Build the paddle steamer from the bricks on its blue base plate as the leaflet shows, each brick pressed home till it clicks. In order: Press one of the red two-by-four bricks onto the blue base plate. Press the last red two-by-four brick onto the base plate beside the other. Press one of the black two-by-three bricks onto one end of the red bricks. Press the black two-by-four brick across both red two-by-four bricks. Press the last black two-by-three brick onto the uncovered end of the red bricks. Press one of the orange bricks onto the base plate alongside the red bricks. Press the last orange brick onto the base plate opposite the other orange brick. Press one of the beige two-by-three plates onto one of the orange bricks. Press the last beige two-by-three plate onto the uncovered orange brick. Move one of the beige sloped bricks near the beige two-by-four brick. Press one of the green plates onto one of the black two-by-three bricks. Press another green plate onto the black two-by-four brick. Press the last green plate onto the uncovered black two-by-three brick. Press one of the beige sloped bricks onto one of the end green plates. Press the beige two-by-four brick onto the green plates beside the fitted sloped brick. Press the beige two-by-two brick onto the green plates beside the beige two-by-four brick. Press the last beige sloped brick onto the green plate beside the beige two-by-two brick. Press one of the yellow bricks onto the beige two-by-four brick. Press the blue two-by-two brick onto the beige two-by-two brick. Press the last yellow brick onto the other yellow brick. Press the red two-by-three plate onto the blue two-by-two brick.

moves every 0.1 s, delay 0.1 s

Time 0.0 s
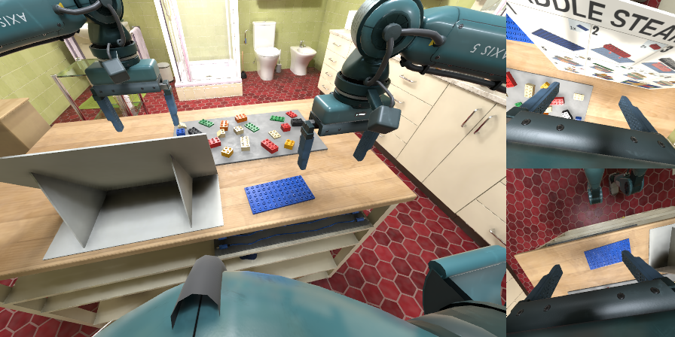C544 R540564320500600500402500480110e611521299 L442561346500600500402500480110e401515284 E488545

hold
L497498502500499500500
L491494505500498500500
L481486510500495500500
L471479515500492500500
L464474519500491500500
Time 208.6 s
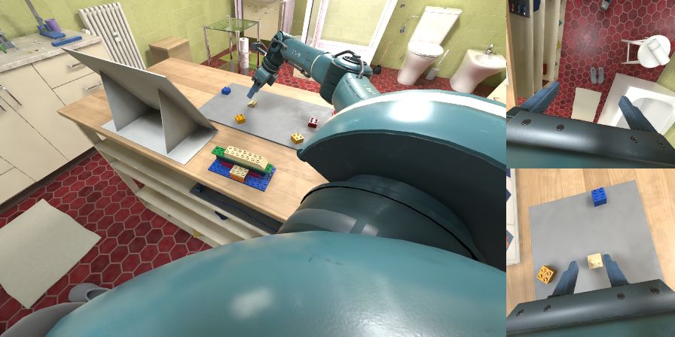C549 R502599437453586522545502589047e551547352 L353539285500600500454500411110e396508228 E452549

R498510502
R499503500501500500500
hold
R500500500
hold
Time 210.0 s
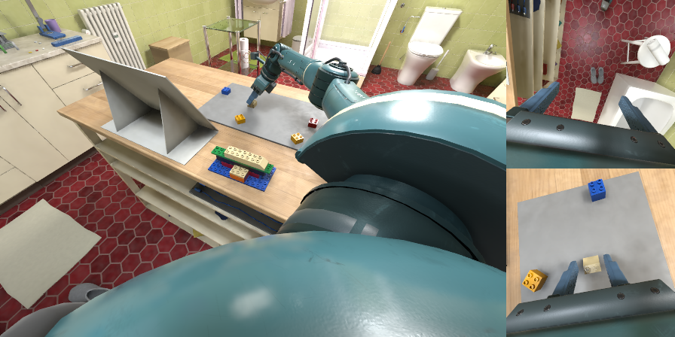C549 R501606438453585523545501589047e546551353 L353539285500600500454500411110e396508228 E452549

R500508500
R500505500
R500503500
hold
hold
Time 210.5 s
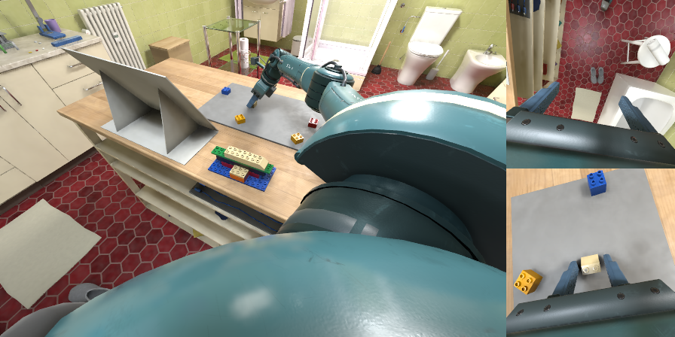C549 R501609438453585523545501589047e544552353 L353539285500600500454500411110e396508228 E452549

R500499500500500500460
R500499500500500500460
R500500500500500500460
R500500500500500500466
hold
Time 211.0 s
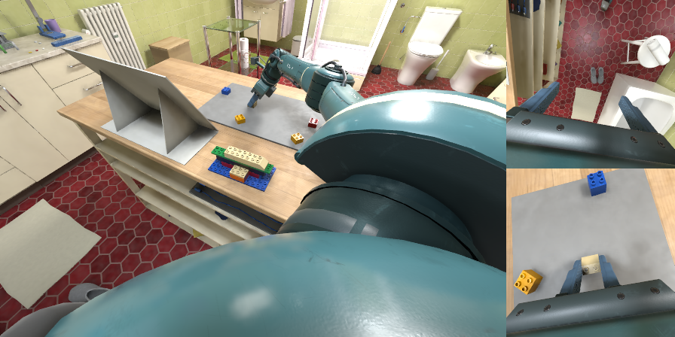C549 R501609438453585523545501589031e544552353 L353539285500600500454500411110e396508228 E452549

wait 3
R500493500
R500484500
R500471497
R500461492
R499460482
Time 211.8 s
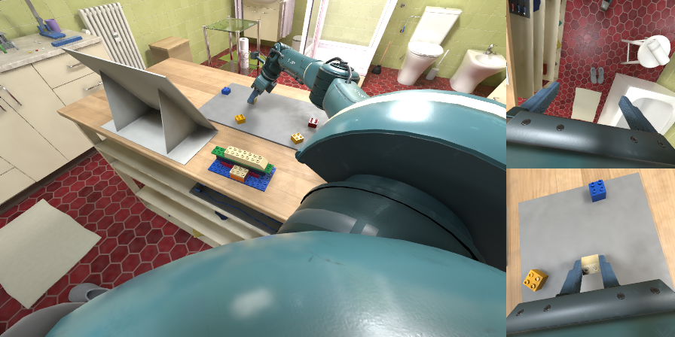C549 R501602438453585523545500589030e547550353 L353539285500600500454500411110e396508228 E452549

R499466471
R498475460499499501500
R497482453
R495490449
R493496448
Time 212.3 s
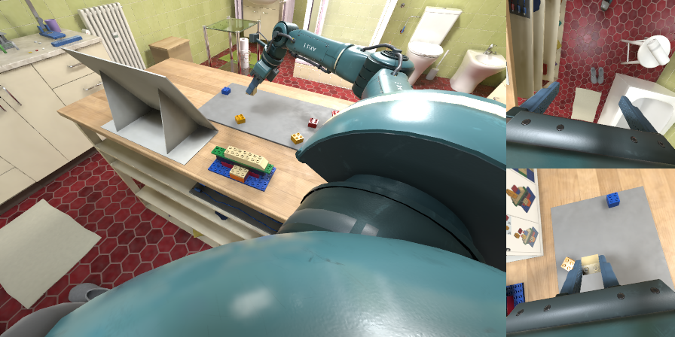C549 R500586421453585524545500589030e569543347 L353539285500600500454500411110e396508228 E452549

R491500448
R488500448
R485500449
R483500450499499500500
R480500451
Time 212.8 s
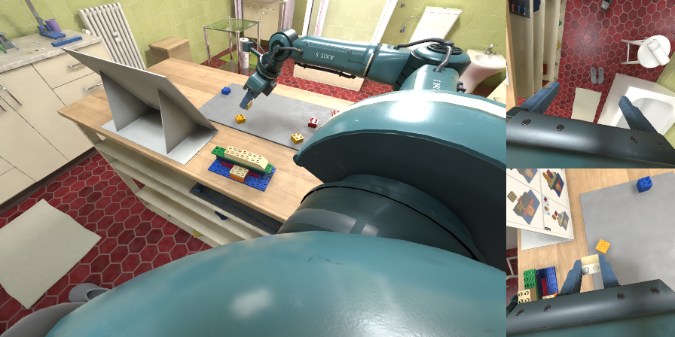C549 R495585394453585524545500589030e582538339 L353539285500600500454500411110e396508228 E452549

R478500452
R476501454
R474502455
R474505458500499500500
R476509462
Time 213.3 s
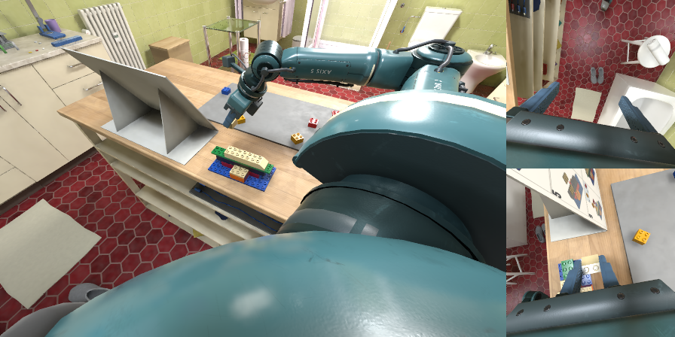C549 R483585370453585523544500590030e581539340 L353539285500600500454500411110e396508228 E452549

R483512473499499500500
R490512484
R496508493
hold
hold
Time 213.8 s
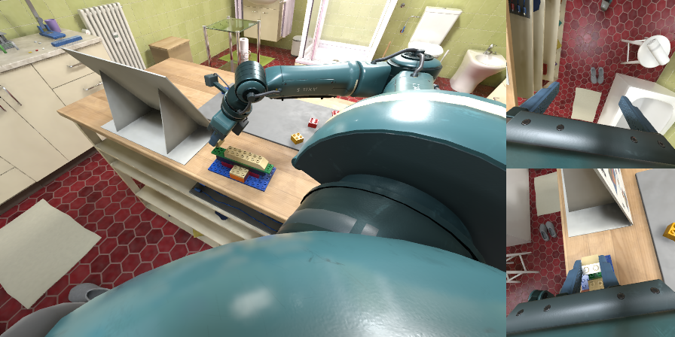C549 R475590358453586522543500590030e576543344 L353539285500600500454500411110e396508228 E452549

hold
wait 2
R503506500
R506511499
R508514497
R507512497
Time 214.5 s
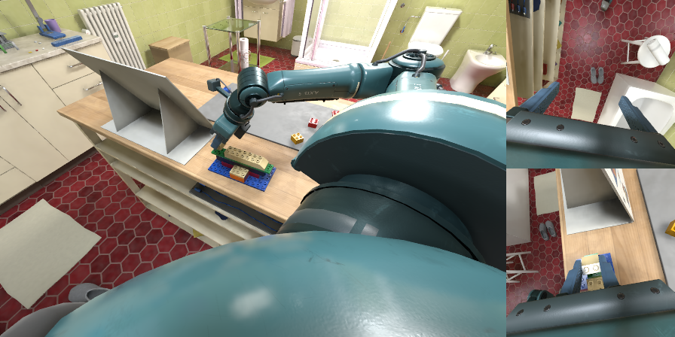C549 R477593357453586522543500590030e577542343 L353539285500600500454500411110e396508228 E452549

R505509498
R502505499
hold
R501502499
hold
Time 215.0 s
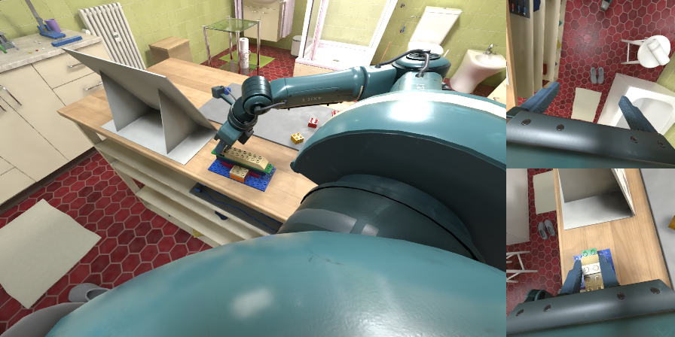C549 R478597357453585522543500590030e579542342 L353539285500600500454500411110e396508228 E452549

hold
R501501500
hold
R501502499
R501502499
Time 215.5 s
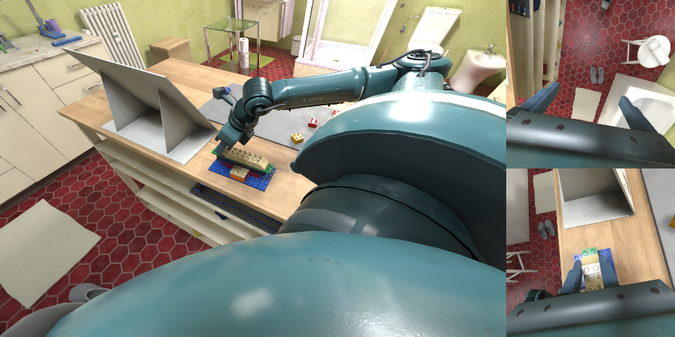C549 R479597356453585522543500590030e579542342 L353539285500600500454500411110e396508228 E452549

R502505499
R502507500
R502509500499500498500
R502511500
R502511499
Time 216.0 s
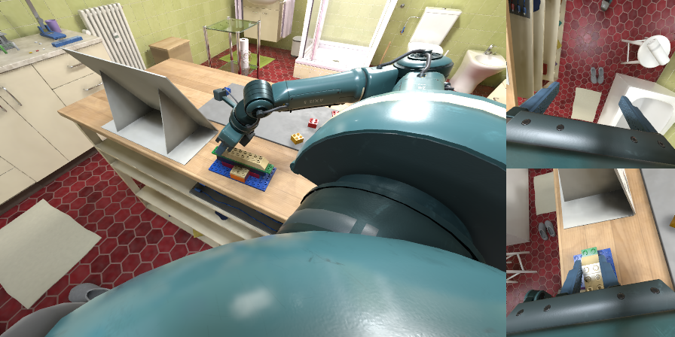C549 R479598357453585523543500590030e579542342 L353539285500600500454500411110e396508228 E452549

R502511499499500498500
hold
hold
R500506500
R499503501499500499500
R498501501
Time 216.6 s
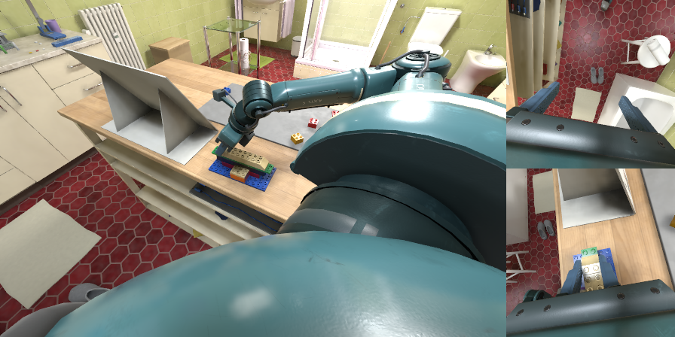C549 R479598356453585523543499590030e579542342 L353539285500600500454500411110e396508228 E452549

R498500501500500500514
hold
hold
R500500500
R500499500
R500493500499500500500
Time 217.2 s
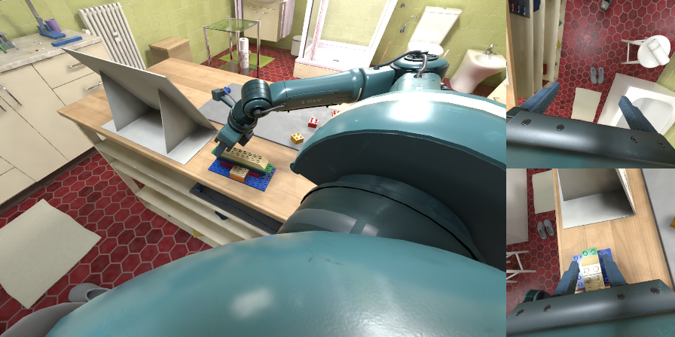C549 R478598357453585523543499590044e578543342 L353539285500600500454500411110e396508228 E452549

R502485501499501498503
R512476505498504496500
R523473510497507495500
R537480515496510493500
R546490519495513491500
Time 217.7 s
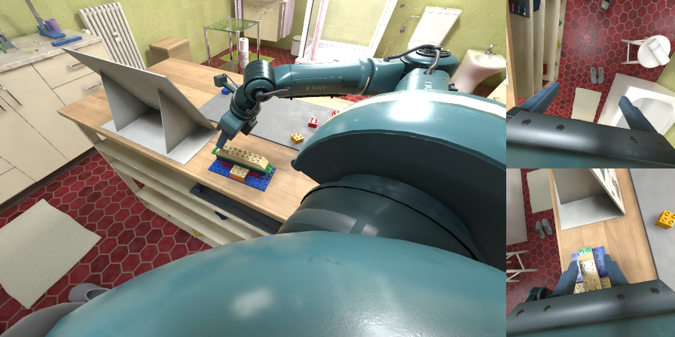C549 R483589358458588522548500588047e581540340 L353539285500600500454500411110e396508228 E452549

R549497521494514491500
R548500520494514491500
R548501519493514492500e517491485
R548502519493514492500e514494486
R548503520493514492500
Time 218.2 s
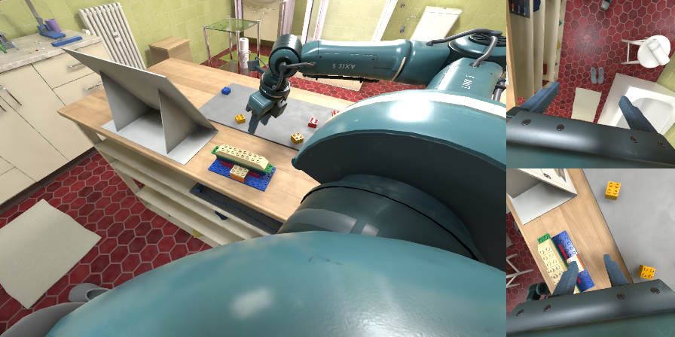C549 R508587368478595520568500574047e591533332 L353539285500600500454500411110e396508228 E452549

R548506519492514492500
R546512518491514493500
R545519517491513494500
R538527514492512494500
R529531511493511495500
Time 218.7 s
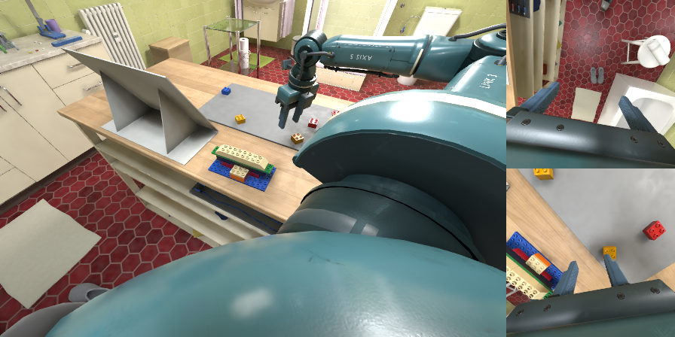C549 R533592377493599508584501555047e595530327 L353539285500600500454500411110e396508228 E452549

R515528505495508496500
R506519502498505498500
R501509500
hold
R500500500500500500500
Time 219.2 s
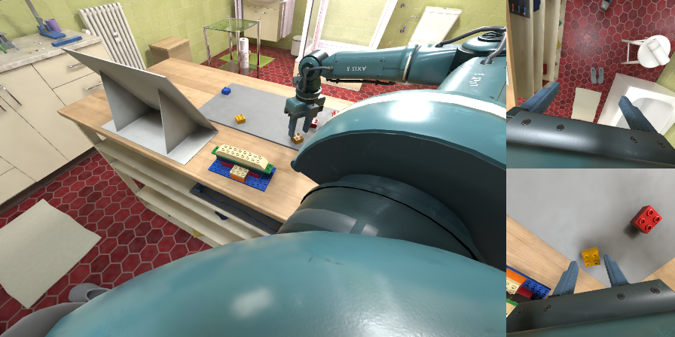C549 R541603380499600501590501543047e593531329 L353539285500600500454500411110e396508228 E452549

hold
R500501500
R500507500500501500500
R501513500499502499500
R501513501
R501510501
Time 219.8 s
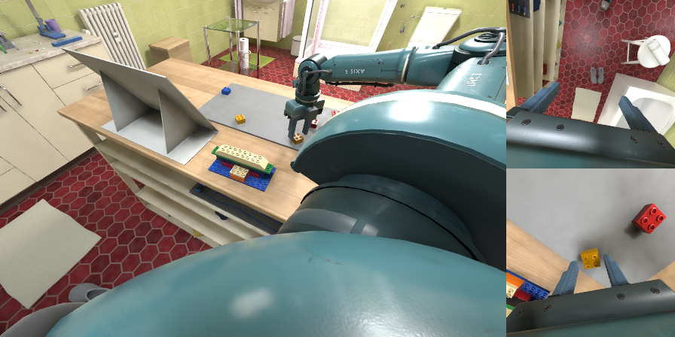C549 R541606380499600500591501542047e593531330 L353539285500600500454500411110e396508228 E452549

R500507500
R500505499
R500503500
hold
hold
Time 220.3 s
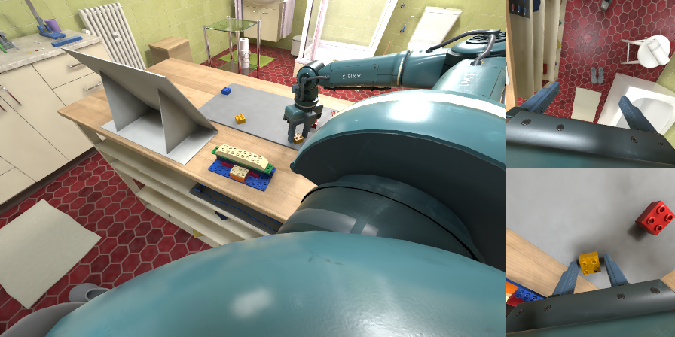C549 R541610380499600500591500542047e592532331 L353539285500600500454500411110e396508228 E452549

R500500500500500500460
R500500500500500500460
R500500500500500500460
R500500500500500500464
hold
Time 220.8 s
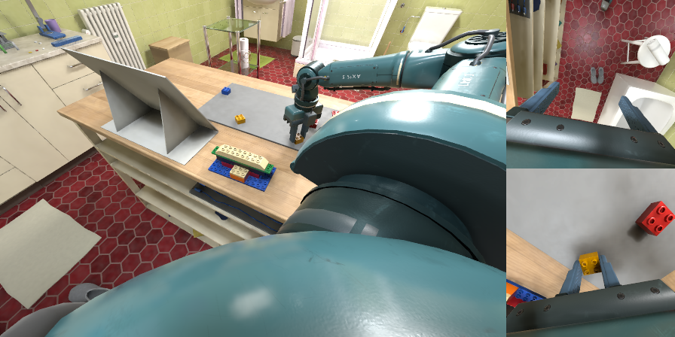C549 R541610381499600500591500542031e592532331 L353539285500600500454500411110e396508228 E452549

hold
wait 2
R500493500
R499483499
R497469498500497500500
R492459495500493500500
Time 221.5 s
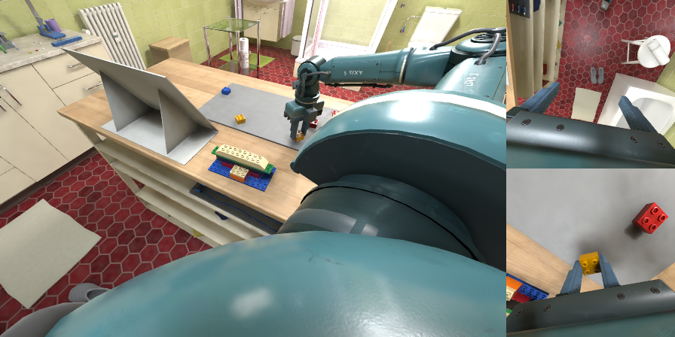C549 R541605380499600500591500542030e592531330 L353539285500600500454500411110e396508228 E452549

R482458488500488500500
R471465479500485500500
R463476473499483500500
R459485470499483500500
R457492469500483500500
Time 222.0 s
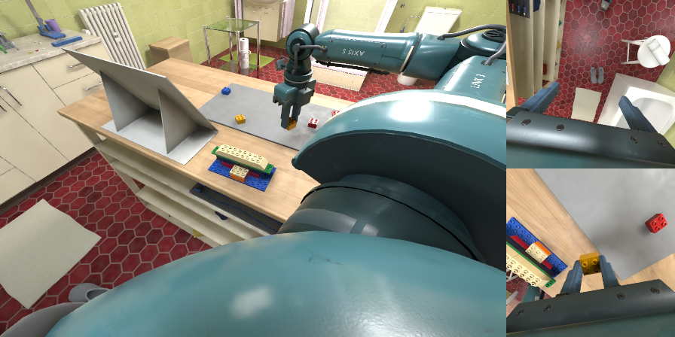C549 R528587371500600500578500563030e592531331 L353539285500600500454500411110e396508228 E452549

R456497468500482501500
R456500467499482501500
R457502467499483500500
R459505470500485500500e468515522
R464508474500487500500
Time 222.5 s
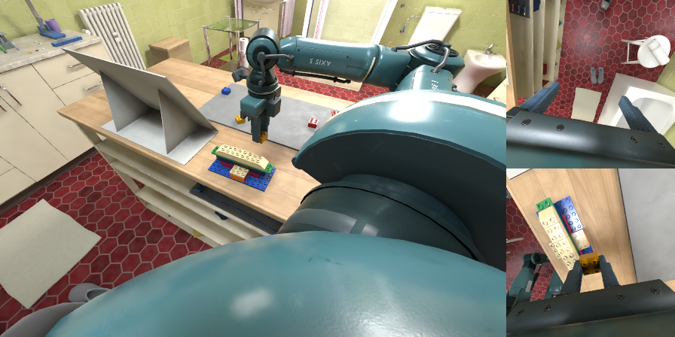C549 R505587354500600500555500584030e580539341 L353539285500600500454500411110e396508228 E452549

R475510482500490500500
R487510489500494501500
R495506495500497501500
hold
hold
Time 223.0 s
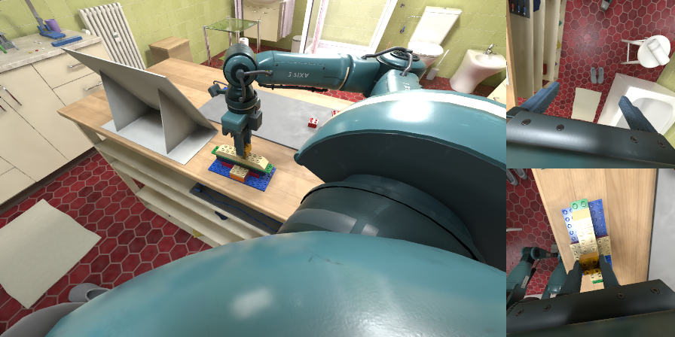C549 R496591347499600501543500590030e571543346 L353539285500600500454500411110e396508228 E452549

hold
hold
hold
R501500501
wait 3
R502504500
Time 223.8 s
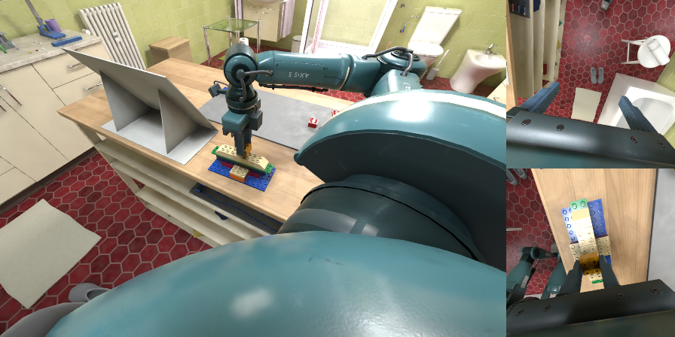C549 R496591348499600500543500590030e571543346 L353539285500600500454500411110e396508228 E452549

R504507500
R504506500
R502503500500501500500
R501502500
R501502500
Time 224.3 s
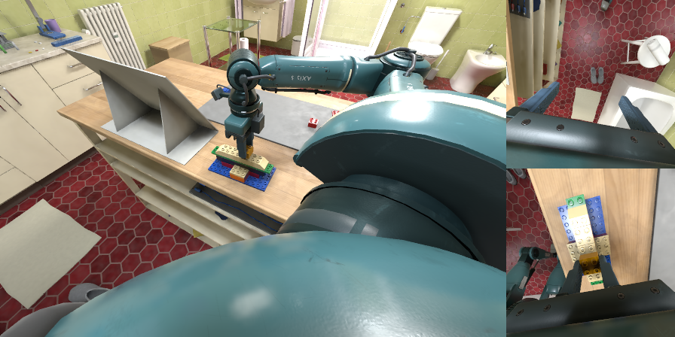C549 R497593348499600501544500590030e572543345 L353539285500600500454500411110e396508228 E452549

R501501499
R500501499
R500501498
R500502498
R501503499
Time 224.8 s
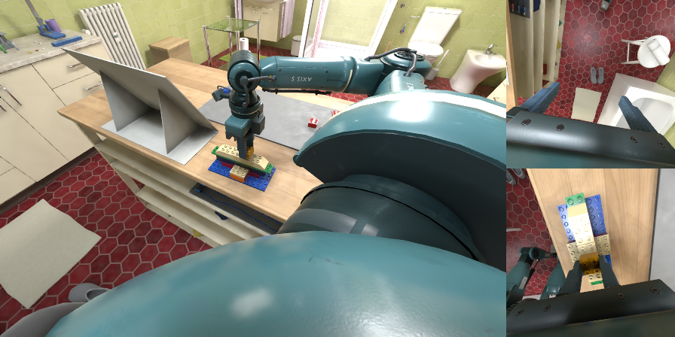C549 R498593347499600501544500590030e573543345 L353539285500600500454500411110e396508228 E452549

hold
R501505500
R501508500499500499500
R501509500
R501509500499500499500
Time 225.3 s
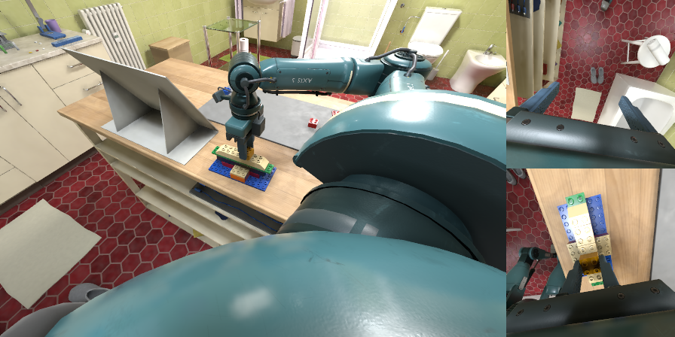C549 R498594347499600500544500590030e573543345 L353539285500600500454500411110e396508228 E452549

R502509500
R502510500
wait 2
R500506500
R499502501500500500500
R499501501
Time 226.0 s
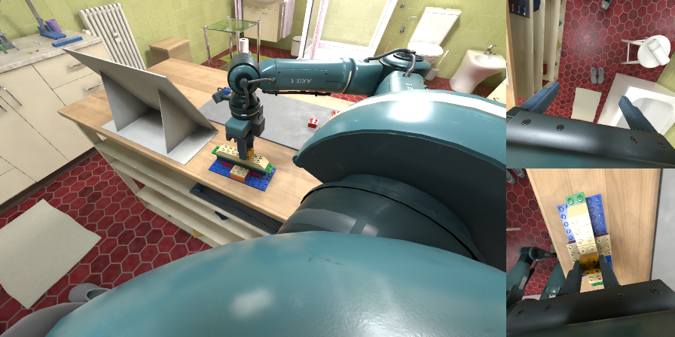C549 R498594347500600500544500590030e572543346 L353539285500600500454500411110e396508228 E452549

R498500501500500500514
hold
hold
hold
R500499500
R500493500
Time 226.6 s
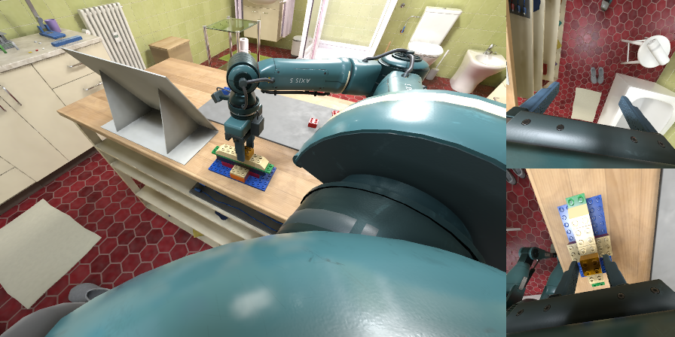C549 R497594347500600500544500590044e572544346 L353539285500600500454500411110e396508228 E452549

R501485502499500500503
R505478512500500501500
R509475525501500502500
R514481538502500504500
R517489546502500505500
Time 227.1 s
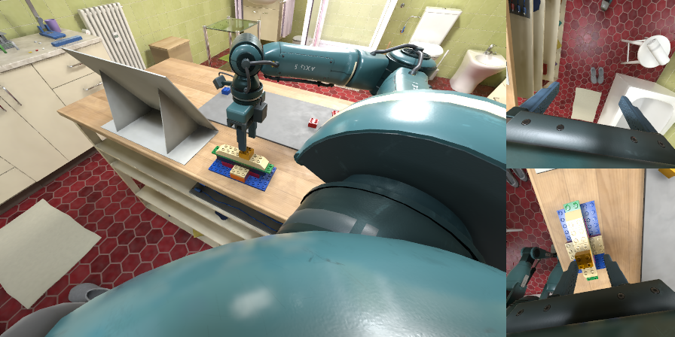C549 R499586352498600501544500590047e574541345 L353539285500600500454500411110e396508228 E452549

R519496550503500505500
R519499550503500506500
R520500551503500506500
R520500551503500506500
R519500550504500506500
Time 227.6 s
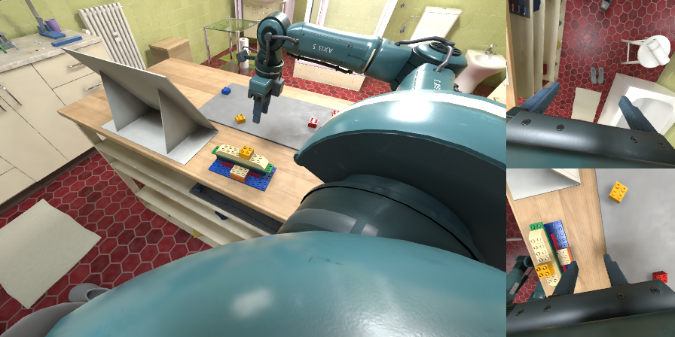C549 R509583378488599504544501590047e581538340 L353539285500600500454500411110e396508228 E452549

R519500551504500506500
R519500550503500505500
R518501550503499505500
R518501550503500506500
R518502550504500506500
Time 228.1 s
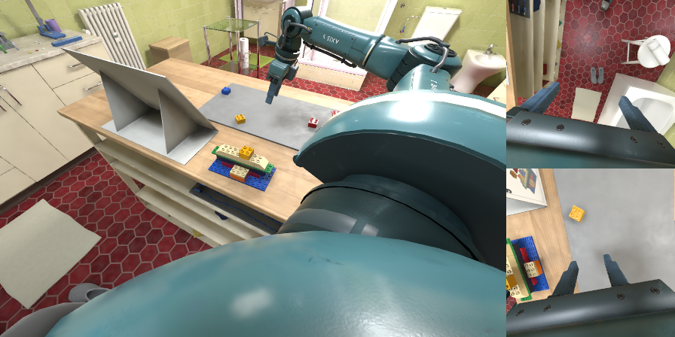C549 R519583404477597509543501590047e579539342 L353539285500600500454500411110e396508228 E452549

R518508549504500505500e477505514
R517515547503500505500
R514523539503500504500
R510529529503500504500
R505526517
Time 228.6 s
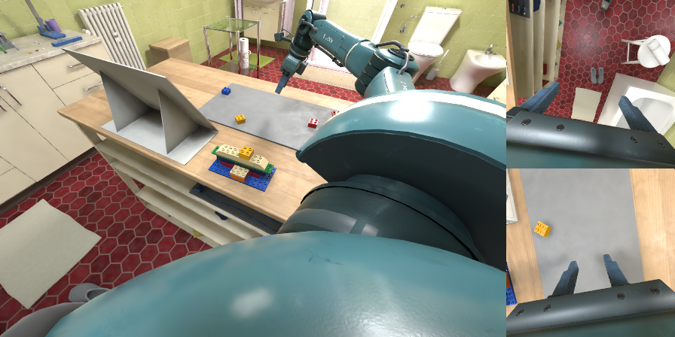C549 R529589428467593514543502590047e566543348 L353539285500600500454500411110e396508228 E452549

R501519507501500502500
R499510502
hold
hold
hold
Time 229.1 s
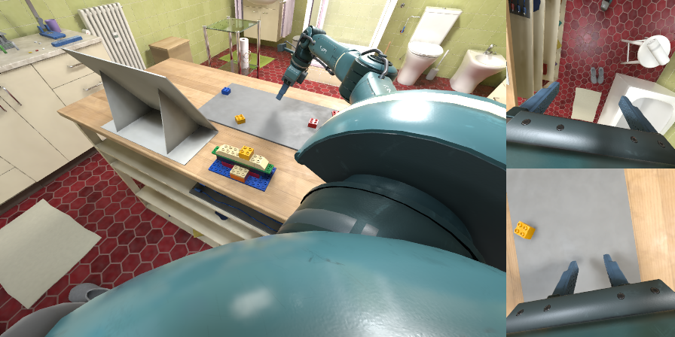C549 R530597432464592515542502591047e561546350 L353539285500600500454500411110e396508228 E452549

hold
hold
hold
R499500499
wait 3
B503501500
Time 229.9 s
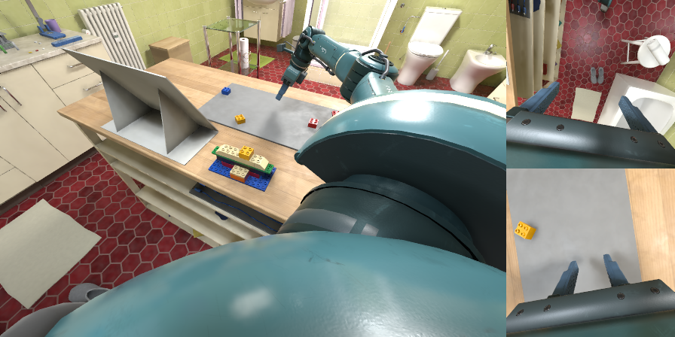C549 R530597432464592515542502591047e562546350 L353539285500600500454500411110e396508228 E452549

B512503500
B524506500
B536508500
B546511500
B555513500
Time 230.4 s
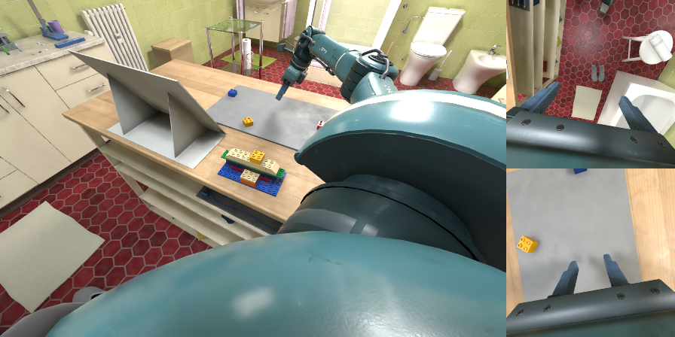C549 R530597432464592515543502591047e564546349 L353539285499600500454500411110e398508227 E452549

B560515500
B563515499
B564515499
R501500500 B562515500
B558514500
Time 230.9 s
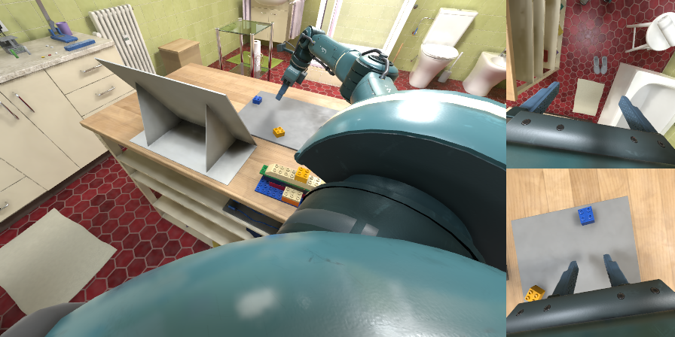C549 R530597432464592515542502591047e565546348 L353539285500600500454500411110e399508226 E452549

B550512500
B542510500
B530507500
B518504500
hold
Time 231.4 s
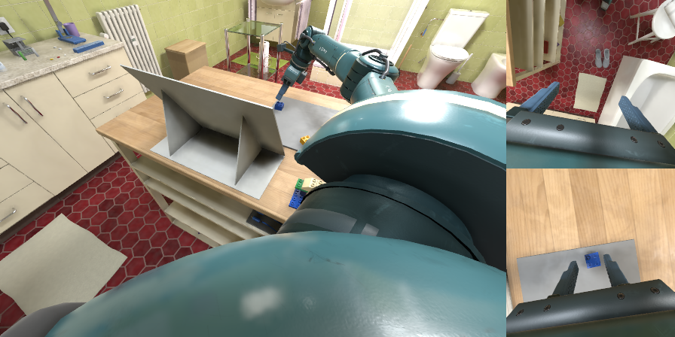C549 R530597432464592515543502590047e563546349 L353540285500600500454500411110e397508227 E452549

hold
hold
hold
hold
hold
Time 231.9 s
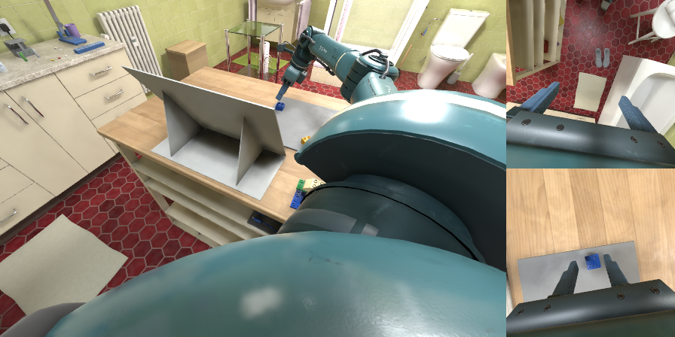C549 R530597432464592515543502590047e562546350 L353539285500600500454500411110e396508228 E452549

hold
R501507500501499500500
R501515500501498500500
R501524500
R500529500
R500523500
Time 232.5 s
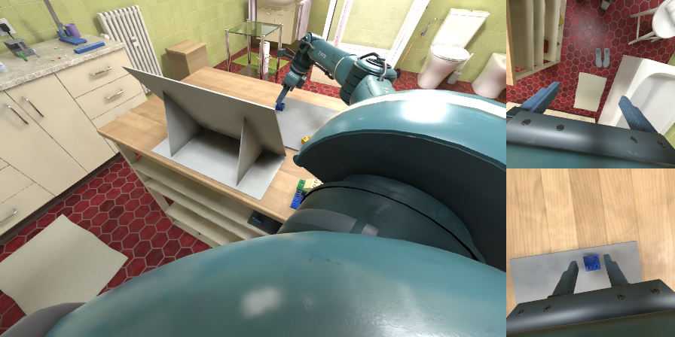C549 R530603432464592516541501591047e561548350 L353539285500600500454500411110e396508228 E452549

R500512500
hold
hold
R500500500500500499460
R500500500500500499460
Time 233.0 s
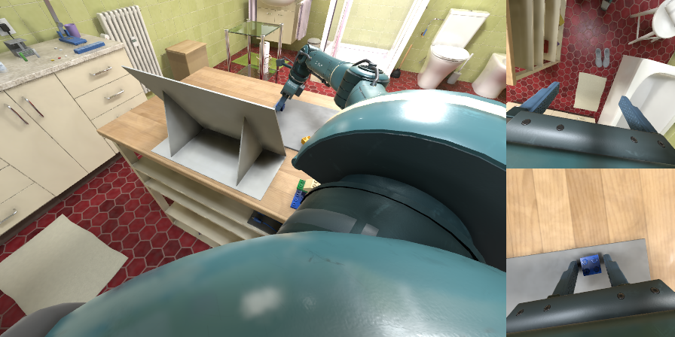C549 R530609432464592516541501591047e560551350 L353539285500600500454500411110e396508228 E452549

R500500500500500500460
R500500500500500500464
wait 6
R501500500
hold
hold
R501493500
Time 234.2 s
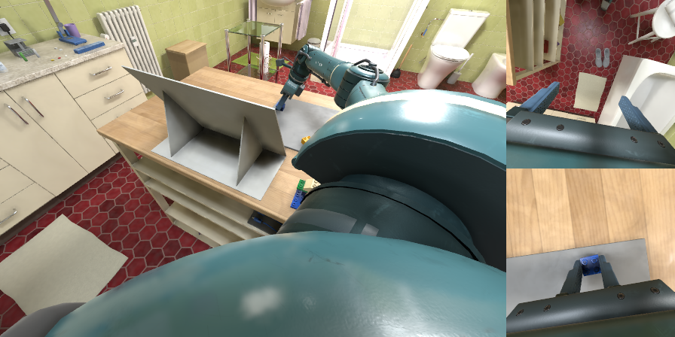C549 R530609432465592516541500591030e560550350 L353539285500600500454500411110e396508228 E452549

R500484499
R500471499
R500461497
R501455491
R502456484
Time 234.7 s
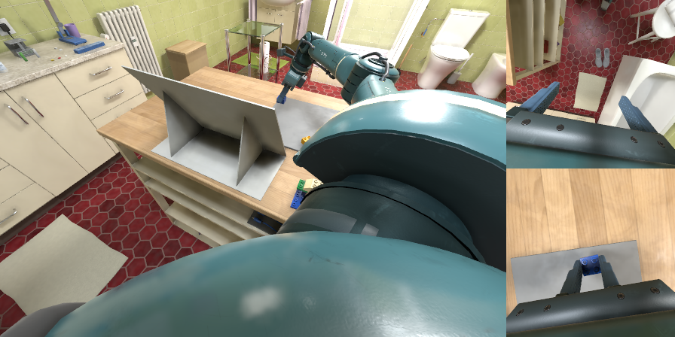C549 R531598432465592516541500591030e563546349 L353539285500600500454500411110e396508228 E452549

R503461475
R504468466
R505481458
R506492454
R505501454
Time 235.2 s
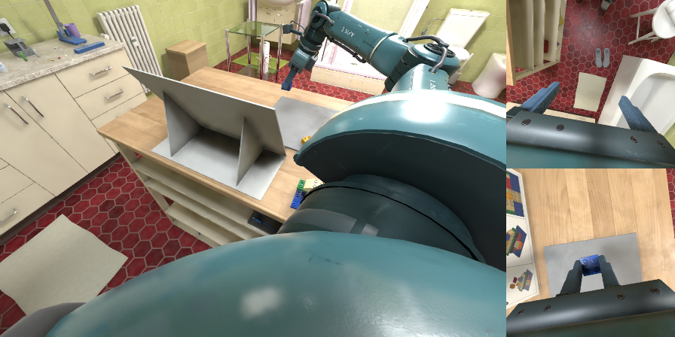C549 R532580417466592517541499591030e581538340 L353539285500600500454500411110e396508228 E452549

R505505458
R503507469
R502507482498500500500
R501505493
hold
